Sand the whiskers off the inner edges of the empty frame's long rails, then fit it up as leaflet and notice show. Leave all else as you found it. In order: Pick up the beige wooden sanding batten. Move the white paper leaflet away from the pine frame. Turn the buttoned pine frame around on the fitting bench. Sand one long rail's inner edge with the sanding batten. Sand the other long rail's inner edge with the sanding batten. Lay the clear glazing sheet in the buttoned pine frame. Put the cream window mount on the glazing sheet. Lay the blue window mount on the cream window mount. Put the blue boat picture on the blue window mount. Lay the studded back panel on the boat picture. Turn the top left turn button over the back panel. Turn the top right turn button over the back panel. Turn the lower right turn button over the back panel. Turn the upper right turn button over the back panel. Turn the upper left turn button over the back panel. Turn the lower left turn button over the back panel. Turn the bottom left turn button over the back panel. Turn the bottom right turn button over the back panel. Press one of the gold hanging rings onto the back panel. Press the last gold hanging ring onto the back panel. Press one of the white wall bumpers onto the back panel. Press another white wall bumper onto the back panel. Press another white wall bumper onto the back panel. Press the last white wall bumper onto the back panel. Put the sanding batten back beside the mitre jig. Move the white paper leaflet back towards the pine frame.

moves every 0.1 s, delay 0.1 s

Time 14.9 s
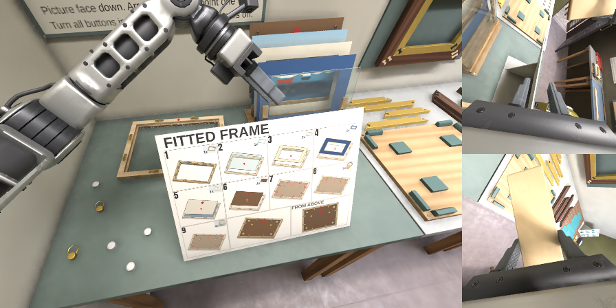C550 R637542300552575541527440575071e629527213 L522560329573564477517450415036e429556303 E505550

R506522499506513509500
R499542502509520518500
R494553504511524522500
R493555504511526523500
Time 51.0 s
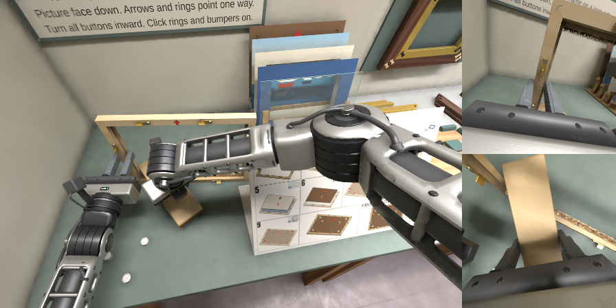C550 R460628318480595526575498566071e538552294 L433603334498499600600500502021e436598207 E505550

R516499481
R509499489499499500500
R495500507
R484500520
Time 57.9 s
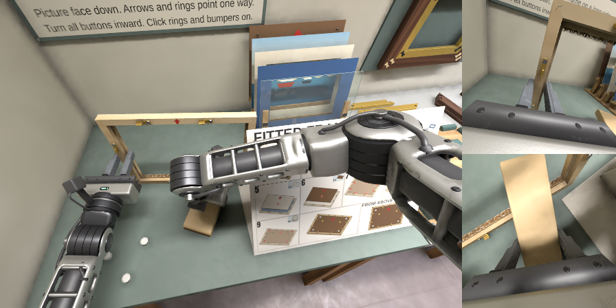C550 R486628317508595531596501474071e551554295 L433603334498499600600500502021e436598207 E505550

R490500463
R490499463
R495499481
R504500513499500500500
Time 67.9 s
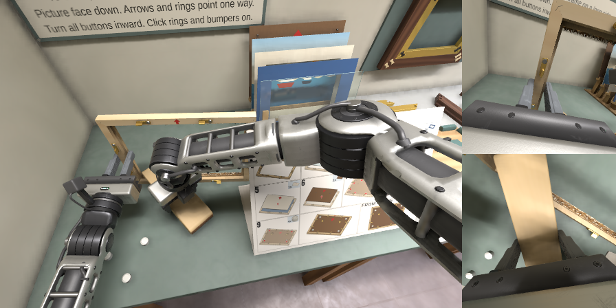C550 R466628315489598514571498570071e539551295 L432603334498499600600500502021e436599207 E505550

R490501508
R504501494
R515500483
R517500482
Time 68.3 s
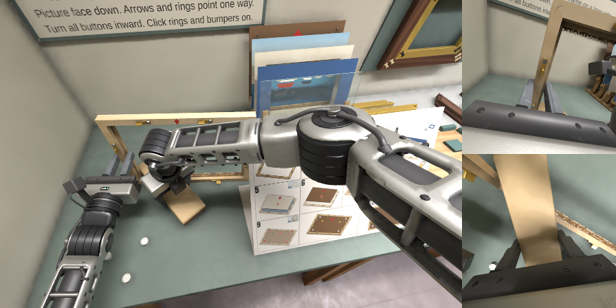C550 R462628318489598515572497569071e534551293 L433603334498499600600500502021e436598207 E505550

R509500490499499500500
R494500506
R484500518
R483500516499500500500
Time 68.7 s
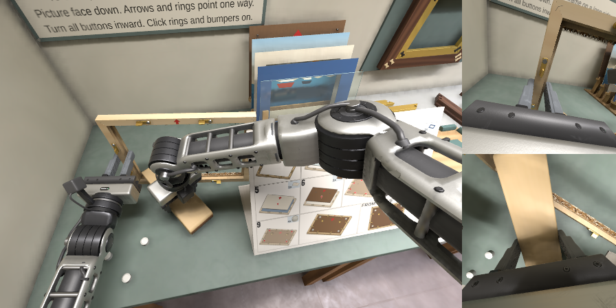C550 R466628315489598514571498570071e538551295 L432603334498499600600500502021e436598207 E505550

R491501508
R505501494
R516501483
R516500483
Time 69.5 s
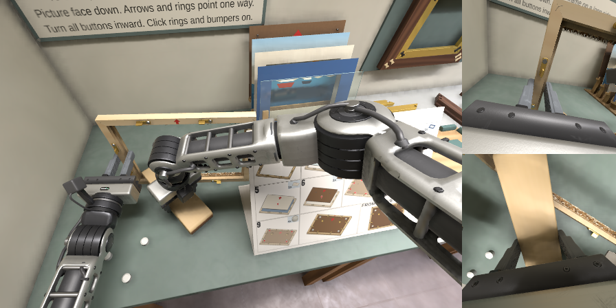C550 R466628315490599513572498570071e538551295 L432603334498499600600500502021e436598207 E505550

R490501509500501500500
R500501501500506501500
R508501497500514501500
R515501495500523501500
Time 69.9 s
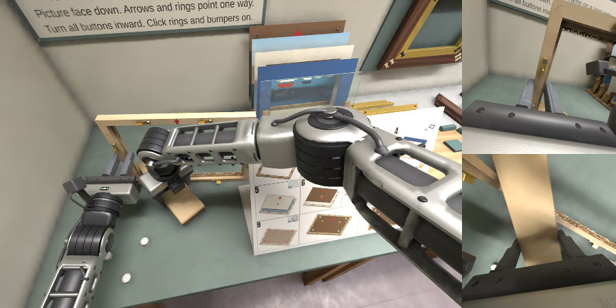C550 R461628319490599514574498567071e532551293 L433603334498499600600500502021e436598207 E505550

R518501495499530501500
R520501496499532501500e513498504
R520501498499531501500e511497504
R517500500499525500500
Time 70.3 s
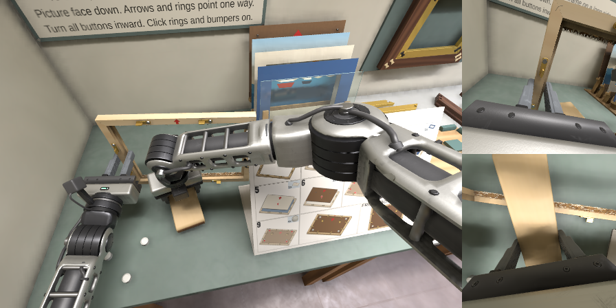C550 R469629317496598517596499527071e539550295 L433603334498499600600500502021e436599207 E505550

R513500497499517500500
R508500482499509501500
R504500467
R502500469 L501502500
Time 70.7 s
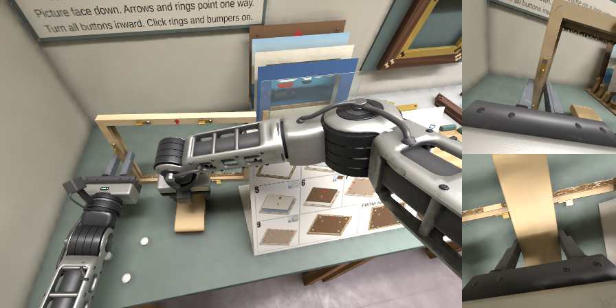C550 R474628314499599517600500505071e542550295 L433603334498499600600500502021e436598207 E505550

R500499484
R499500511
R498500533
R498499531
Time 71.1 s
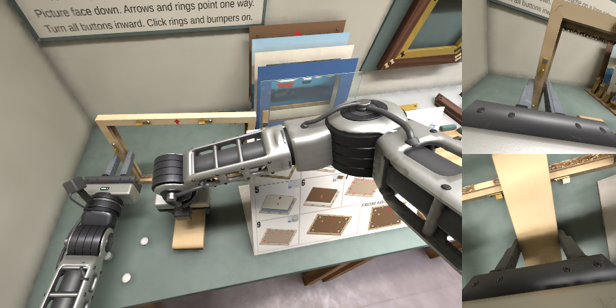C550 R474629308499599517600500505071e543551296 L433603334498499600600500502021e436598207 E505550

R498500518500500500500
R499500507
hold
hold
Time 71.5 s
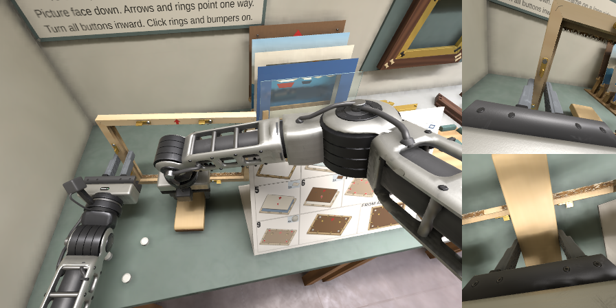C550 R474628317499599517600500505071e541551295 L433603334498499600600500502021e436598207 E505550

hold
R500501500499491500500
R498501500499480499500
R493501500498472499500
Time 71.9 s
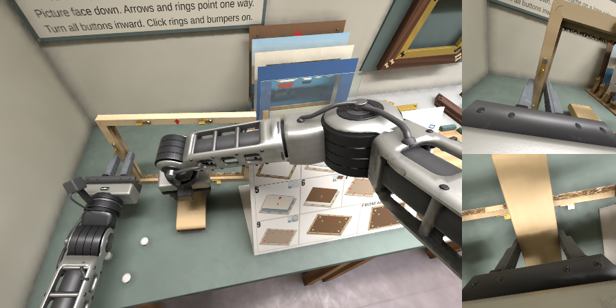C550 R474628317498599517599499514071e542550295 L433603334498499600600500502021e436598207 E505550

R487501502498467499500
R485501505499465499500
R485501507499465499500
R488500508499470499500
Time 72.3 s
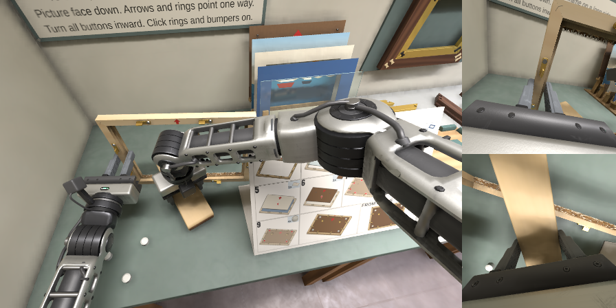C550 R469628318493599513581498559071e539550295 L433603334498499600600500502021e436598207 E505550

R491500506499478499500
R501500500499488500500
R509500493
R510500491
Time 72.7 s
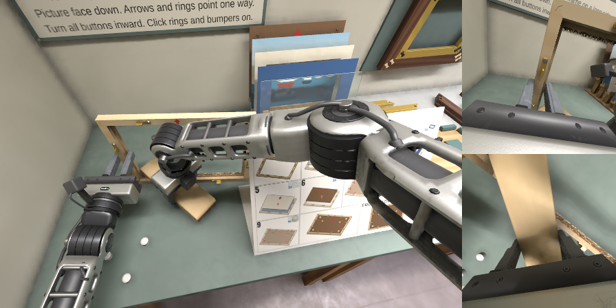C550 R467628320491599510562498578071e537550294 L433603334498499600600500502021e436598207 E505550

R505500494
R497500504500500499500
R490500509
R489501508
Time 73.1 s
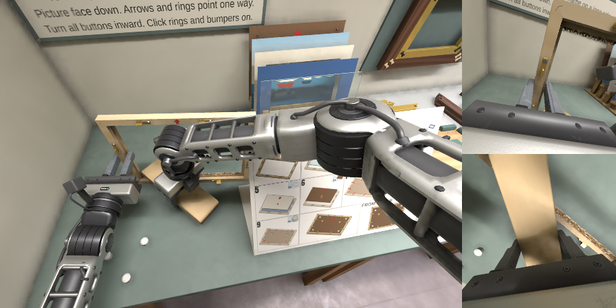C550 R468628320492599510562497579071e537550295 L432603334498499600600500502021e436599207 E505550

R491501504
R498500498
R505500493499500502500
R507499492
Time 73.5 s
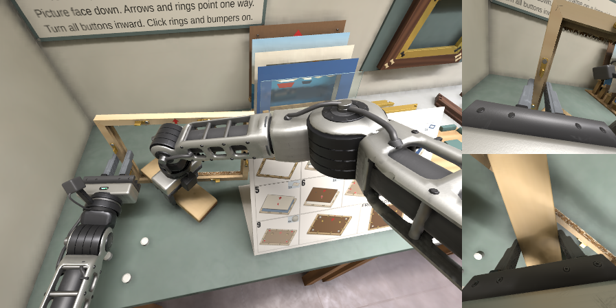C550 R468628319492599510562497578071e537550294 L432603334497498600600500503021e436599207 E505550

R505499496
R496500503
R489500508500500499500
R489500508
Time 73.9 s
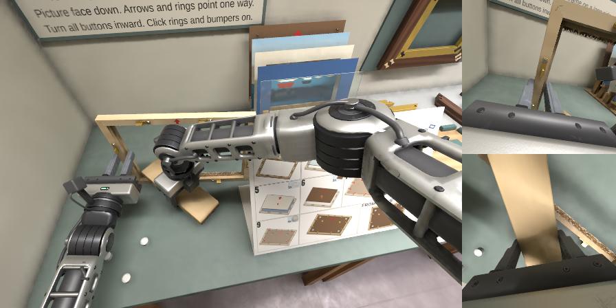C550 R468628320493599509562498578071e537550295 L432603334498498600600500502021e436599207 E505550

R491500504
R499500498
R505500493
R507499492499499501500
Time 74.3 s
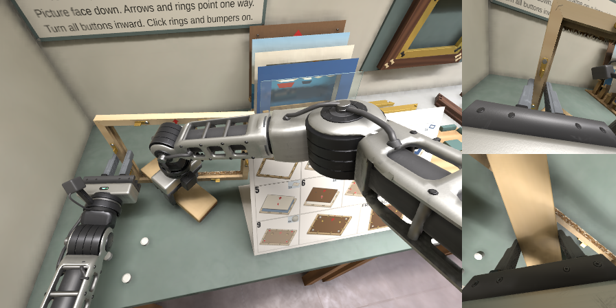C550 R468629319493599509562497578071e536550294 L432603334497498600600500503021e437599207 E505550

R505499496
R496500503
R490500508
R489500507
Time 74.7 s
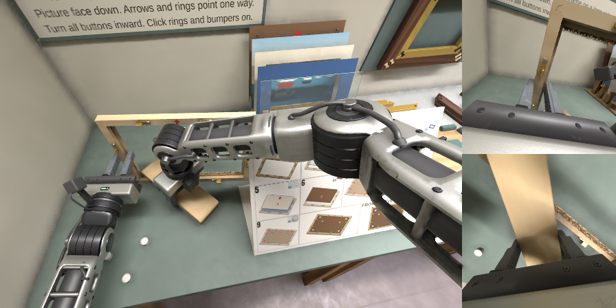C550 R468629319493599508562498578071e538550295 L432603334498499600600500502021e436599207 E505550

R491500504
R501500496
R509500490
R510500490
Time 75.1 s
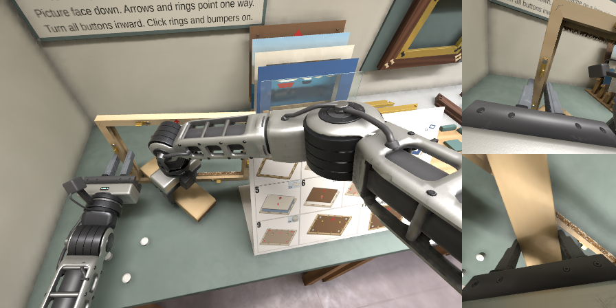C550 R467628320492599509563498578071e535550294 L433603334498499600600500502021e437599207 E505550

R505499494
R497499503500500499500
R490500509
R489501508
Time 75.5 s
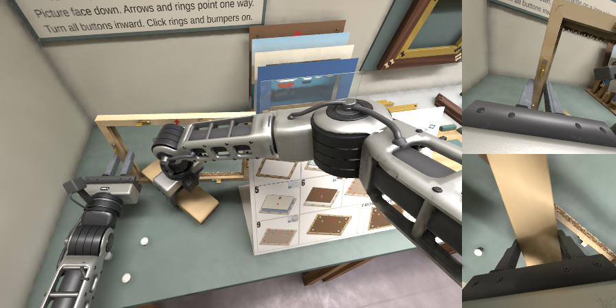C550 R468628320494599508562497578071e536550294 L432603334498499600600500502021e436599207 E505550

R491500504499499501500
R499500498
R505500492
R507499491
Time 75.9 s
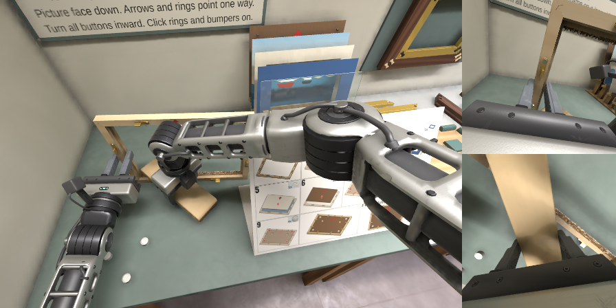C550 R468628320494600508562498578071e535550294 L432603334497498600600500503021e436599207 E505550

R505499496
R497500504
R489500508
R489500507
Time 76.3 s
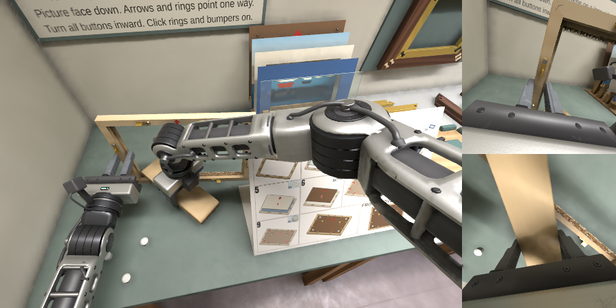C550 R468629319494600507562498579071e537550295 L432603334498499600600500502021e436599207 E505550

R491500504500499501500
R501500496
R509500490
R509500490499498500500
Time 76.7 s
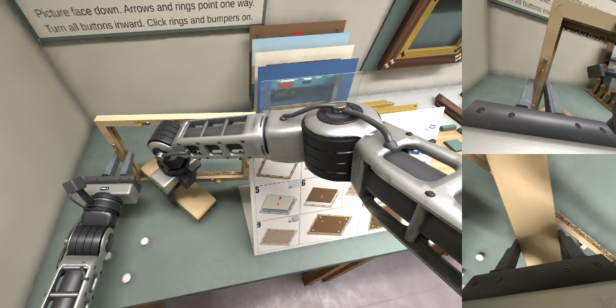C550 R467628320494599508563498578071e535550294 L432603334498499600600500502021e436598207 E505550

R505499494
R497500503
R490500509
R489500508
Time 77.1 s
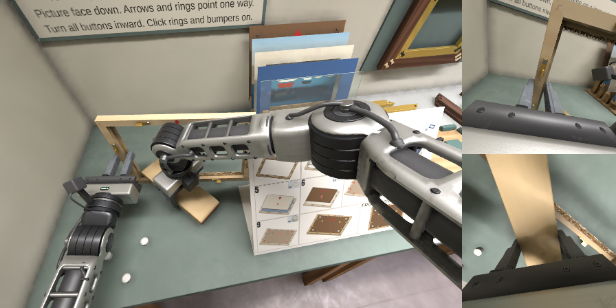C550 R468629319494600507562498579071e537550295 L432603334498499600600500502021e436599207 E505550

R491500504
R500500496
R509500490499498500500
R510500489
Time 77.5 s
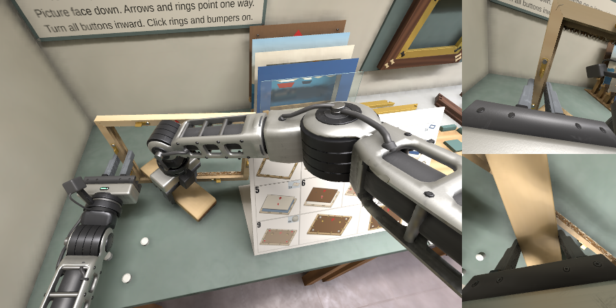C550 R467628320494600507563498578071e534550294 L432603334498499600600500502021e436598207 E505550

hold
R496500503
R490500509
R490500508
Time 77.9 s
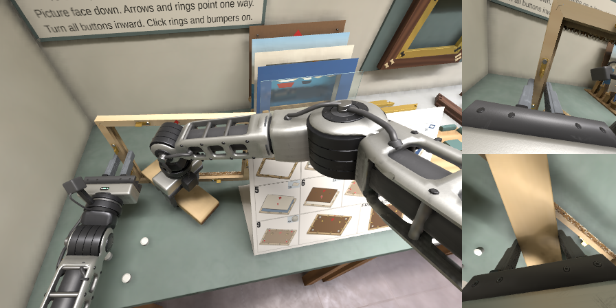C550 R468628320495600506562498579071e535550294 L432603334498499600600500502021e436599207 E505550

R491501504
R499500497
R509500489
R510500489499498500500
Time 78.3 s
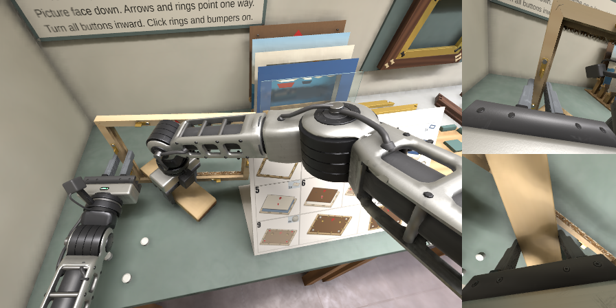C550 R468628320495600507563498578071e534550293 L432603334498499600600500502021e436598207 E505550

hold
R496499504
R490500509
R490500507
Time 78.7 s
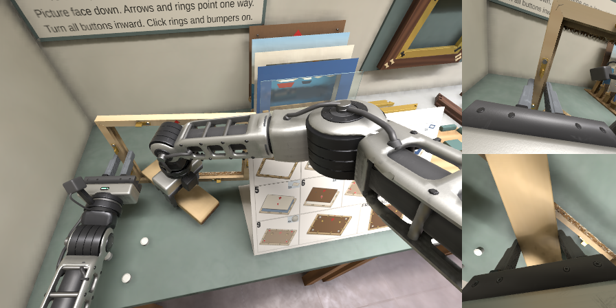C550 R468628319495600506562498579071e536550294 L432603334498499600600500502021e436598207 E505550

R491501504
R493501501
R497501499499498500500
hold
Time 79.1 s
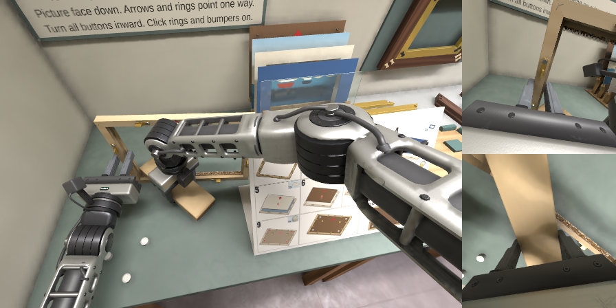C550 R466628321496600507563497578071e532550293 L432603334498499600600500502021e436599207 E505550

hold
R499499494499503500500
R500498490498508500500
R502494485497516499500
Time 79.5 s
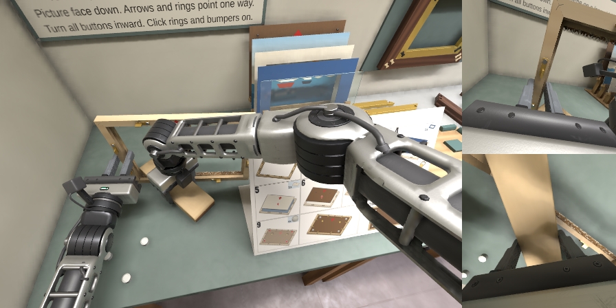C550 R466628319496600506567498574071e532550293 L433603334498499600600500502021e436598207 E505550

R504491480496522499500
R510488474496522499500
R517485469497519499500
R525481461499513499500
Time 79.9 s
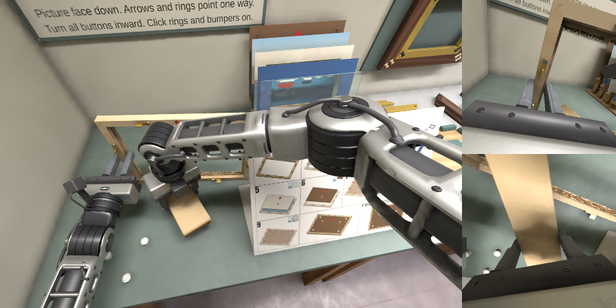C550 R469624310499600502585500553071e536549294 L433603334498499600600500502021e436598207 E505550

R531478455500509499500
R534478453499507500500
R532483456499506500500
R517502471500504500500
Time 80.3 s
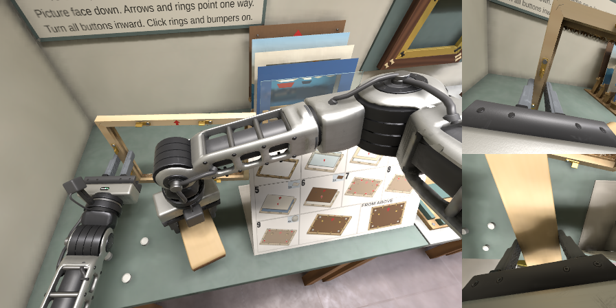C550 R483615289499600501592500539071e553542299 L433603334498499600600500502021e436598207 E505550

R500523487500503499500
R494530496499502499500
R496527498500501500500
R499523499e495510497
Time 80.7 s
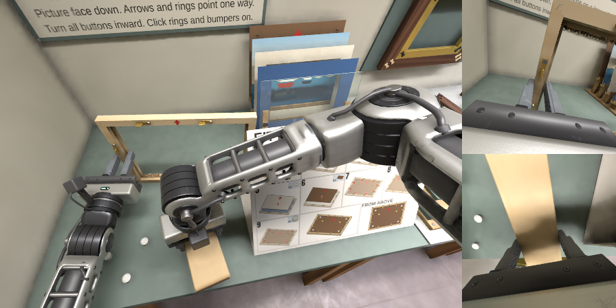C550 R483625285500600501593500536071e551548297 L433603334498499600600500502021e436598207 E505550

R499520500
R499515500
R500511500
R500506501
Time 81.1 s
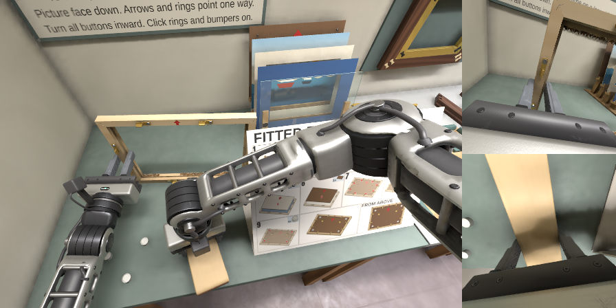C550 R482632285500600501593500536071e549551296 L433603334498499600600500502021e436598207 E505550

R500502500500501500515
R500500500
R500500500500500500500
hold
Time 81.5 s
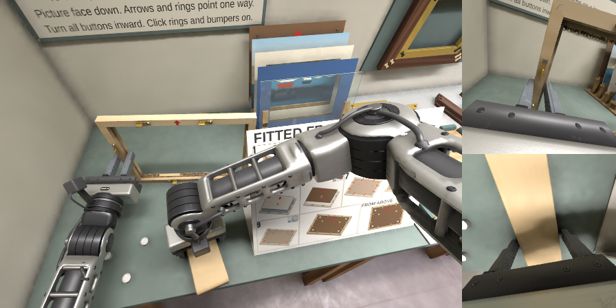C550 R482633285500600501593500536086e549552296 L433603334498499600600500502021e436598207 E505550

hold
R500500500503500501500
R500500501506500503500
R500500502512500505500
R500500502517500506500
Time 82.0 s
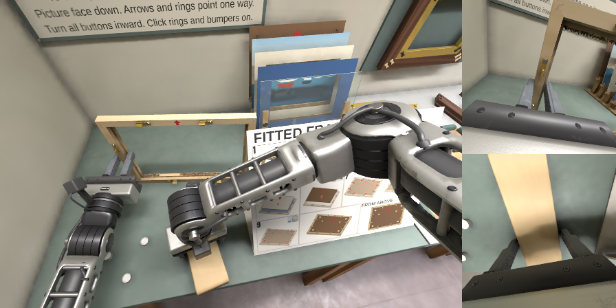C550 R483633286497600508593500536086e550552296 L433603334498499600600500502021e436598207 E505550

R499500501520500508500
R499499501521500508500
R499499501516500506500
R499499501511500504500
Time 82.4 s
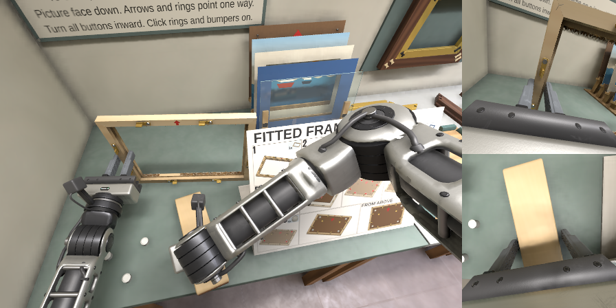C550 R482633286486592536593500536086e549553296 L433603334498499600600500502021e436598207 E505550

R500500501506500502500
R500500500502500501460
R500500500500500500460
R500500501500500500460
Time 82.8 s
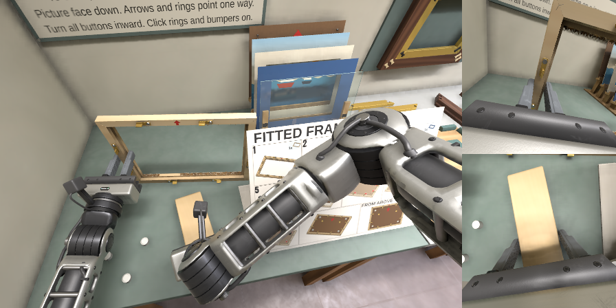C550 R482633286484589543593500536071e549554295 L433603334498499600600500502021e436598207 E505550

R500500501500500500490
R500499501500500500490
R500495500500500500490
R500488500e500489504
R500478501
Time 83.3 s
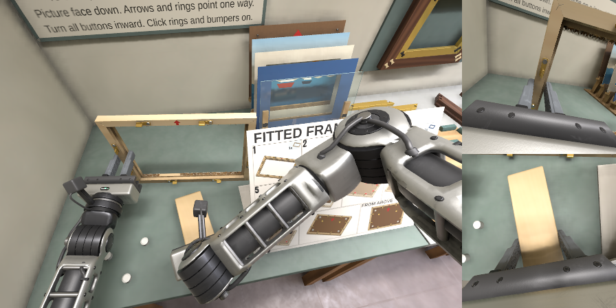C550 R482631286484589542593500536071e549554295 L433603334498499600600500502021e436598207 E505550

R501468501500499500500
R506460502500498500500
R509458502500497500500
R507473502
